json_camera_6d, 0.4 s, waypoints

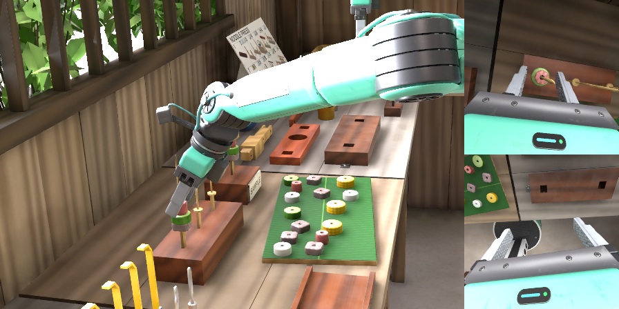R 315 -278 1685, 6 94 32, 17 -33 93, 110. L -94 86 1225, -42 80 43, 29 -33 90, 51. Camera 608, -6 -94 -32
{"right": {"position": [0.315, -0.278, 1.685], "rotation": [-0.983, 0.001, 0.182, 0.172, -0.328, 0.929], "gripper": 0.110}, "left": {"position": [-0.094, 0.086, 1.225], "rotation": [-0.860, -0.503, 0.090, 0.286, -0.330, 0.900], "gripper": 0.051}}

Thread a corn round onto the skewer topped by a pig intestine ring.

{"right": {"position": [0.315, -0.278, 1.685], "rotation": [-0.983, 0.001, 0.182, 0.172, -0.328, 0.929], "gripper": 0.110}, "left": {"position": [-0.040, 0.080, 1.217], "rotation": [-0.860, -0.502, 0.090, 0.286, -0.329, 0.900], "gripper": 0.051}}
